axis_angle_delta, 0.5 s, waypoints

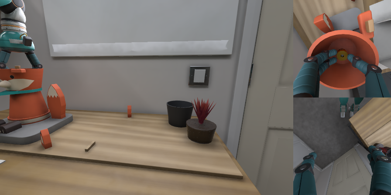R 418 -135 407, 0 0 -100, 0 100 0, 126, tips 0 -75 146, 12 74 147, -12 74 147. L 200 716 185, -1 0 -100, -96 -27 1, 26, tips 0 22 145, 12 -21 146, -12 -21 147. Base. Head 46 13. Camera 173 67 226, 68 70 -22, 72 -70 0

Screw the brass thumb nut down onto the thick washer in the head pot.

right position: 0.0 0.0 0.0
left position: 0.0 0.0 -0.2; rotation: 0.16 -0.27 0.95 0.7; gripper: 0.7; thumb: 0.0 -0.6 -0.1; index: 0.0 0.4 0.0; middle: 0.0 0.5 0.0
base: 0.0 0.0 0.0
head: -0.1 0.0
